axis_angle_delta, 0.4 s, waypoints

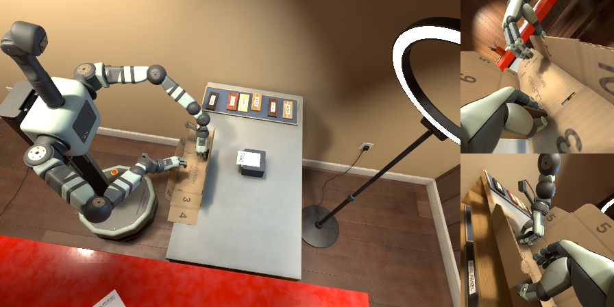R 501 -14 924, 27 19 -94, 78 53 33, 48, tips 13 7 104, 18 67 105, 3 68 105, -10 68 102. L 588 98 873, 2 -2 -100, -12 99 -2, 0, tips 13 -31 103, 18 -41 104, 4 -41 104, -10 -43 102. Base. Camera 756 -631 2179, -1 50 -86, 99 14 7

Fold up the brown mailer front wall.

right position: 4.9 -0.3 -1.1; rotation: -0.02 0.02 -1.00 6.7; gripper: 2.8; thumb: -0.2 1.3 0.0; index: 0.0 0.1 0.0; middle: 0.0 0.1 0.0; ring: 0.0 0.0 0.0
left position: -0.2 0.2 -1.7; rotation: 0.08 0.92 -0.39 1.0; thumb: 0.1 -1.8 -0.7; index: -0.1 0.6 -0.3; middle: 0.0 0.6 -0.2; ring: 0.0 0.1 0.0
base: 0.0 0.0 0.0
